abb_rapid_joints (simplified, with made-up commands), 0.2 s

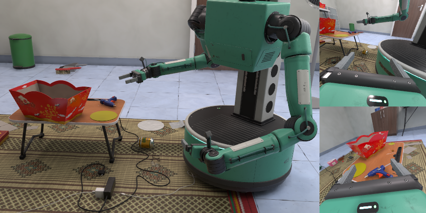R joints -49 16 47 106 -47 22 -90, 266 -656 414, 95 -26 -17, -27 -96 -5, 107. L joints 14 23 -37 77 114 -88 70, 396 53 312, -46 -89 -7, -88 46 -10, 110. Torso joints 228. Camera 1391 914 968, -63 -69 -35, -75 67 1
T_ROB_R: MoveAbsJ [-48.6,15.6,47.3,106.5,-47.3,22.0,-90.3], v10, fine, tool0;
T_ROB_R: g_MoveTo 107.0;
T_ROB_L: MoveAbsJ [13.9,23.0,-37.4,76.9,113.7,-88.3,70.4], v10, fine, tool0;
T_ROB_L: g_MoveTo 110.0;
Set_torso [227.8];

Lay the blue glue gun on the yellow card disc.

T_ROB_R: MoveAbsJ [-54.2,20.0,40.7,111.9,-48.7,4.2,-82.5], v150, fine, tool0;
T_ROB_R: g_MoveTo 96.9;
T_ROB_L: MoveAbsJ [13.9,23.0,-37.4,76.9,113.6,-88.3,70.4], v10, fine, tool0;
